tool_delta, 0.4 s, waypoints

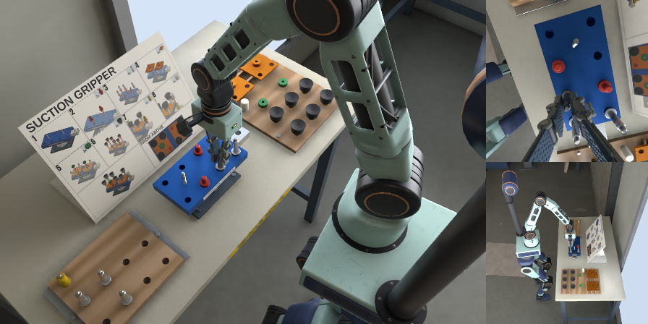R -53 862 618, 0 100 0, -78 0 63, 12. Base. Camera 1794, 0 82 57, 100 0 0

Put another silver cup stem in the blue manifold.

R500500501500500500515 B500500500
